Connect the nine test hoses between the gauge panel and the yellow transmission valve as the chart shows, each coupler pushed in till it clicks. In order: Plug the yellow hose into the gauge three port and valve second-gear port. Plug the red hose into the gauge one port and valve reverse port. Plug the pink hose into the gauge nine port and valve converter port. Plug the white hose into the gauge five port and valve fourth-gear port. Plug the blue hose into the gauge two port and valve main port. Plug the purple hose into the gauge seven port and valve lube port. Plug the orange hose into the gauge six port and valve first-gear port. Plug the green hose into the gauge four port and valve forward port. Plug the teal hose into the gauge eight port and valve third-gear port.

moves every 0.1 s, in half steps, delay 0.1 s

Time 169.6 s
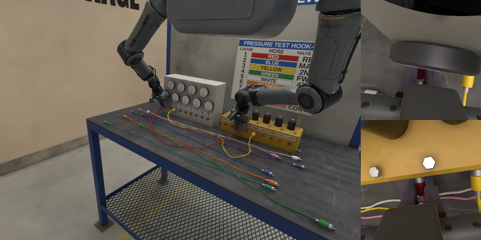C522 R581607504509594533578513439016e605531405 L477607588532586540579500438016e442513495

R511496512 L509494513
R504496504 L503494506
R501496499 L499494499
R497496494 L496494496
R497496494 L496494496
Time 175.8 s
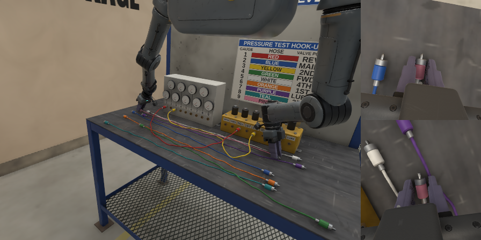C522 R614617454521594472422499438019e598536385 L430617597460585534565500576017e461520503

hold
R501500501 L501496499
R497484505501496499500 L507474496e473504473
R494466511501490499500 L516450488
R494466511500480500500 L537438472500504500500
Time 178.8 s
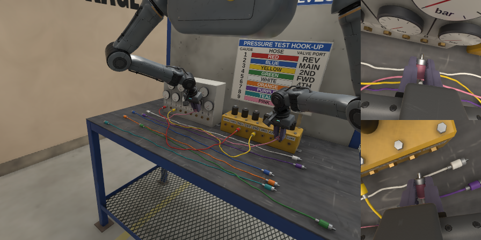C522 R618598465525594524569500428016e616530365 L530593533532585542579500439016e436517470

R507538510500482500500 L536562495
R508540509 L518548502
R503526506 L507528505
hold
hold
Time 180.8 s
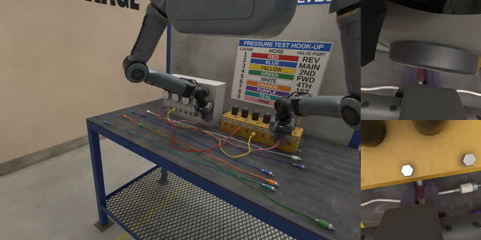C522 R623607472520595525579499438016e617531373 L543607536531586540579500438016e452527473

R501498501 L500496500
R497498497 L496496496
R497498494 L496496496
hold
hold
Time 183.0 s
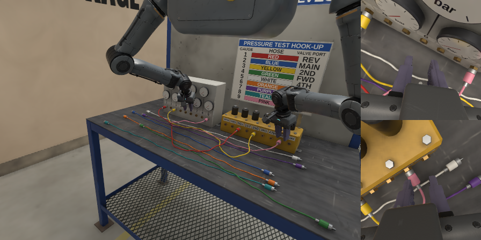C522 R622598465530594516548500412028e614532368 L513595547517585550595500469028e437519466

R509494486500530500500 L441502536500462500500
R508498485500530500500 L440502535500464500500
R511500485500532500500 L439504536500464500500e508506500
R512502486499532499497 L440504535500464500500e511508503
R511502488499530499500 L440502535501464501500
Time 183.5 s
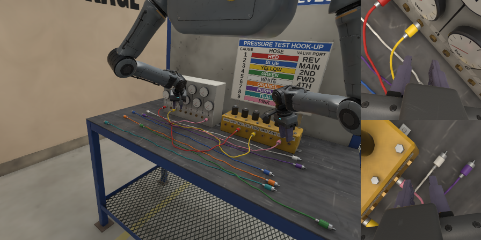C522 R625597461533594507519500402028e613532368 L496597557498585553600500504031e440521464

R511504488500530500500 L442504534501464501500
R512504486500532500500 L440504532500464500500
R511506488500532500500 L440502535500464500500
R511506488500530500500 L442502534500464500500
R511506488500530500500 L440504532500464500500
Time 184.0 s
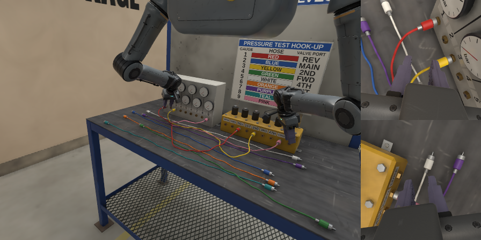C522 R628598458534594496488500401025e612533370 L480597567480585549592500538031e446525465

R511508488500532500500 L440504532500464500500
R510508491500532500500 L440502532500462503500
R509508492500532500500 L443504532500462503500
R509510492500530500500 L440506535500466500500
R507512493500530500500 L433512539500468500500
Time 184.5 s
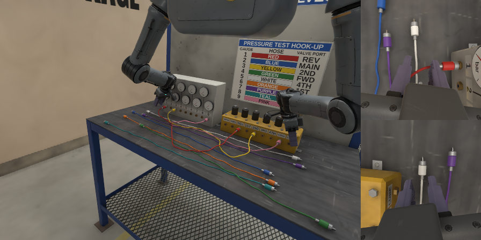C522 R631601455531594486459500409025e610534373 L463599576464585539573500568031e452528472

R507516493499526499500 L438518539500478500500e516498545
R509520498499516499500 L456524534500490500500
R506518497500508500500 L473524521
R503510497
hold
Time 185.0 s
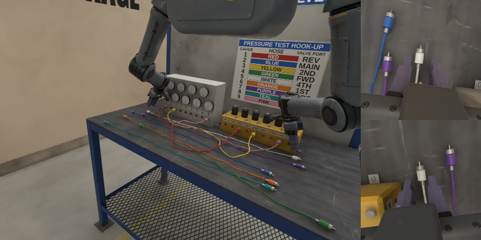C522 R633605454528594481444500417025e608534377 L451604584459585533563500578031e457528482

L500500500
hold
hold
R509514495500502500500 L491514508500498500500
R516532488 L479530516500496500500
R515540487500502500500 L479538516500494500500
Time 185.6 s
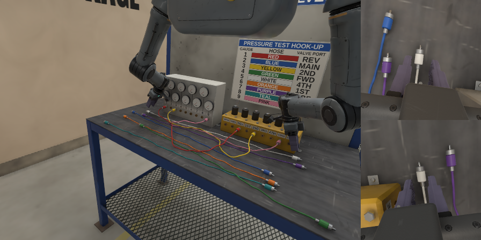C522 R634606453528594481444500417025e608534377 L450606585459585533563500578031e458528483

R510542491500502500500 L484542512
R507536496 L491538508
R504528499 L496530504
R501518499 L500518500
L501508499
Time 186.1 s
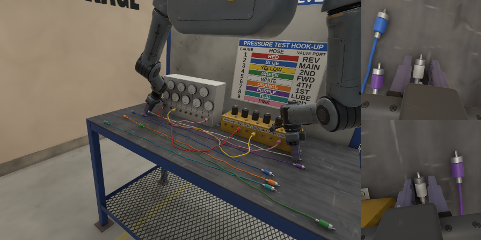C522 R636617451528594480443500418025e605535379 L446616588458585532561500579031e463527491

hold
hold
R500500500500500500475 L500500500500498500469
hold
hold
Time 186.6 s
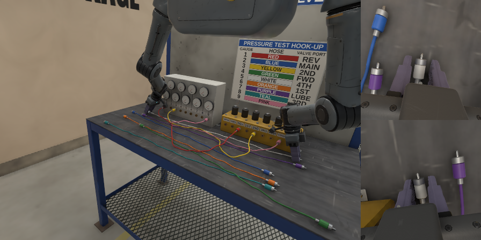C522 R636618451528594480443500418025e605535379 L446617588458585531560500580031e463527491

hold
hold
hold
R499498501 L501496499
R491480505500498500500 L512476492
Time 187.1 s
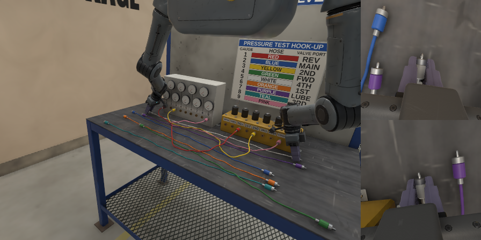C522 R636618451528594480443500418016e605535379 L446617588458585531560500580016e464527491

R485464511500494500500 L521456484500504500500
R484464509500484500500 L528454477500516500500
R487472509500474500500 L532460476500528500500
R485478508500468500500 L534470478500534500500e462496451
R485480511500466500500 L532476479500536500500
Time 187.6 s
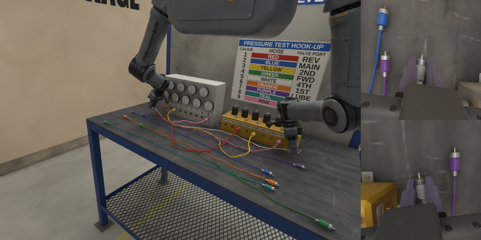C522 R633610454531594485456500410016e608534376 L453606583463585538571500570016e457528480

R485482511500466500500 L532482479500536500500
R485482511500468500500 L535486479500536500500
R482484510499468501500 L537488478500536500500
R482484510499466501500 L535488476500536500500
R480486510501466501500 L535490476500536500500
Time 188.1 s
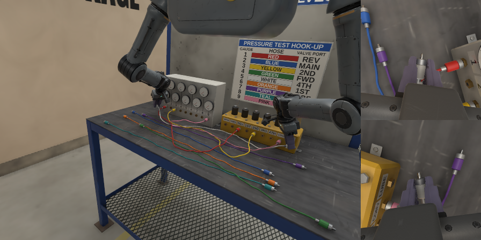C522 R628605456534594495487499401016e611533371 L463602577478585548591501541016e449526470

R478486509501468501500 L537492475499536499500
R478488509500468500500 L537492475499536499500e474484480
R478490512500466500500 L537494475501536499500
R477490513500466500500e515492492 L535496474501536499500
R477492510500468500500 L535496474500536500500
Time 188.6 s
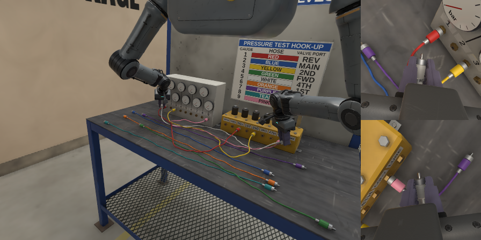C522 R622601459534594506519500402016e613532368 L473599570496585553600500508016e442523463

R477492510501468501500 L538496474500536500500
R474494510500466503500 L537494475500536500500
R475496509500466500500 L536496471499536499500
R475496511500468500500 L537496472499536499500
R477496513500468500500 L538498474500536500500
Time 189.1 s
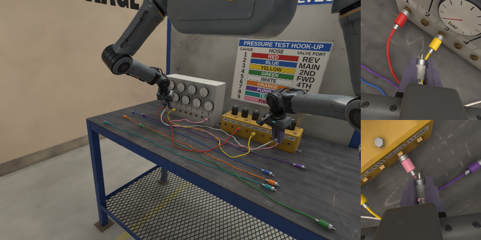C522 R615599462530594517549500413016e616530366 L483598562514585551596500473016e436518462

R475498514500466500500 L540498475500536500500
R476502516500466500500 L541502474500536500500
R478508517501468501500 L544506474500536500500
R482520525500472500500 L555518477500528500500
R489530529500478500500 L563532484499516499500
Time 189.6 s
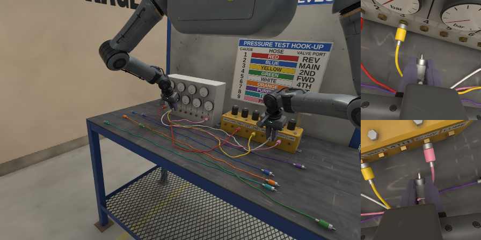C522 R609601466523594525574500432016e618530367 L495599555530585544582501442016e432514465

R500532530e507500534 L554538497499506499500
R506532522 L534536507500502500500
R506520513 L514520509
L504506502
hold
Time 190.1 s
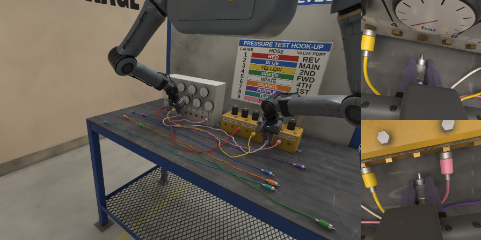C522 R609608472521594527578500438016e619530374 L505607555533585542579500438016e439520469

L500500500
hold
R505498506497498503500 L502498509
R512496511496498504500 L508498517
R516494512494500503500 L510498520
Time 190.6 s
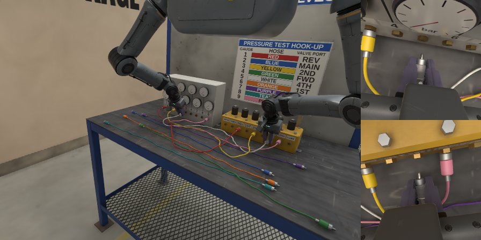C522 R610607473520595526579501438016e618530374 L506607556533585542579500438016e440520469

R515496514496500501500 L510498518
R513498515 L509498516
R513498515 L511500515
R511498515 L512498513
R512500516 L513496518
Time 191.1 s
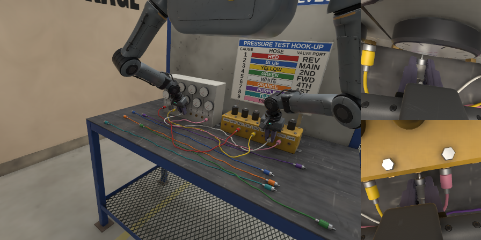C522 R613607476519595523579500439016e616531378 L508607560533585541579500438016e442521473

R515498519 L517498522
R519498524 L521498527
R521498527 L523498528
R521498527 L524496530
L519496524
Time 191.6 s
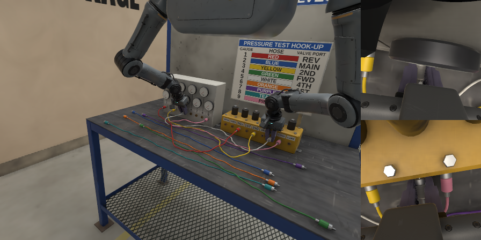C522 R614607478518596522579499439016e615532381 L510607562532586540579500438016e445522476

R515498519 L517496522
R508498512 L511496515
R503496503 L505496506
R497496497503500500500 L500496500
R495496494 L496496496
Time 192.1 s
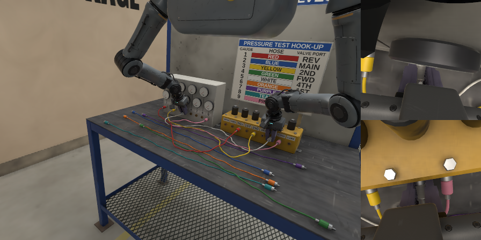C522 R615607478518595523579500438016e615532380 L510607562532585541579500438016e444522475

R493496493
hold
hold
R493498493500500500512 L496496496500500500512
hold
hold
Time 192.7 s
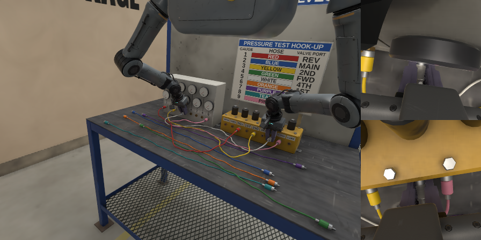C522 R615607478518595524579501438016e616532379 L510607562533585541579500438016e444522474

hold
hold
L499502496
hold
hold
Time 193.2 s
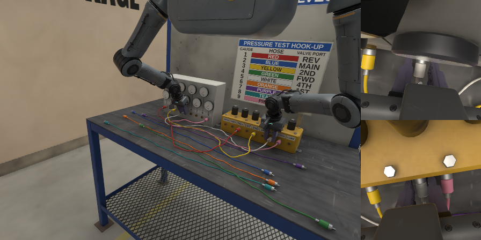C522 R614607477518595524579500438028e616531379 L509606561533585541579500438028e443522474

R497488494 L496490498
R490470482 L485470492
R480462469499506499500 L465458491500498500500
R478464461499518499500 L442456498500494500500
R478474461500528500500 L435464505500486500500
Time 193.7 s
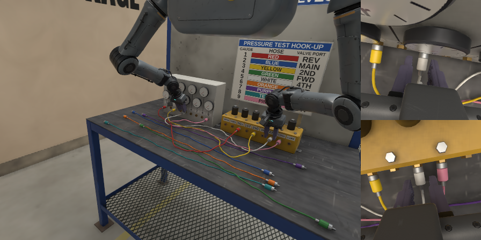C522 R612601473519595524578500437028e614532374 L505601560532585542579500439028e439519472

R482484465500532500500 L437480511500476500500
R486490467499534499500 L441492512500468500500
R488494468499536499500 L445496514500466500500
R485496468501536499503 L444500515500466500500e500502482
R486498467501536499500 L444502515500466500500e501502486
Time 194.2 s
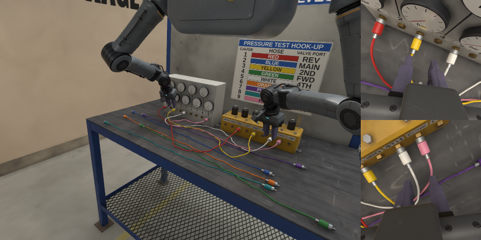C522 R607597463526595516555499416028e613532368 L488595563522585548591500459028e434516465

R486500467499534499500 L444504515500466500503
R483502467499534499500 L447504516501468501500
R485502468499536499500 L445502517501468501500
R486502467500536500500 L445504514500466500500
R483502467501534499500 L445504514500466500500
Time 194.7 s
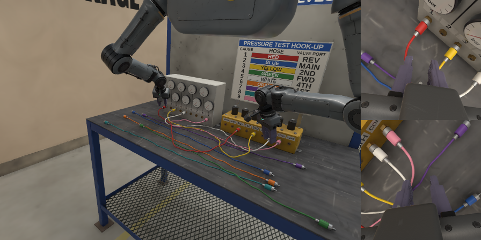C522 R603597454531595506523499403031e615531366 L473596567506585553599500490031e436518462

R485504465500534497500 L445504514500466500500
R486504467499536499500 L444504515500466500500
R483504467500536500500 L444502515501466501500
R482504468500534500500 L446504511500468500500
R485504465499534499500 L446504511500468500500
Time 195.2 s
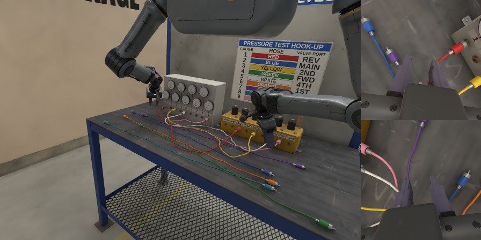C522 R598598445532595496489500401031e615531365 L457597571488585552597500522031e440521461

R483504467499536499500 L445502514500466500500
R483506467500536500500e486504488 L444502513500466500500
R483506467500534500500e485504486 L447504513500468503500
R483506467500534497500e488502489 L446506511500466503500
R482508468500536497500e488502489 L444508515500468500500
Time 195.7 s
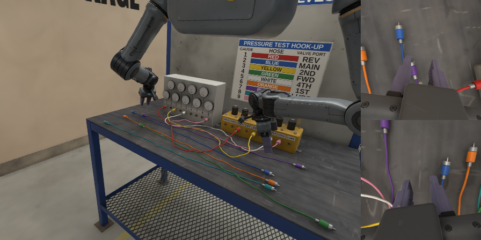C522 R594599435530594485457499410031e613531362 L442598574473585545586500552031e444524465

R482512465500534500500e488502487 L438512518500470500500
R483518467500526500500e489500485 L442518517500478500500
R486526470500516500500 L458524516500490500500
R490526477500508500500 L475522511
R495514488
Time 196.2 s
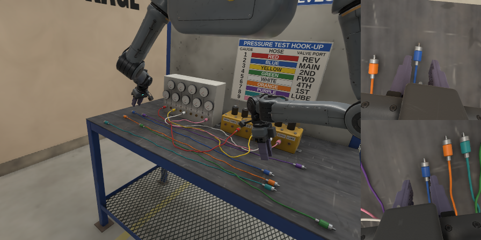C522 R589603426525594478434500425031e610531358 L427603579463585538572500570031e447524473

L500502500
hold
hold
R509514492500502500500 L491516508500496500500
R518530484500504500500 L485532516500494500500
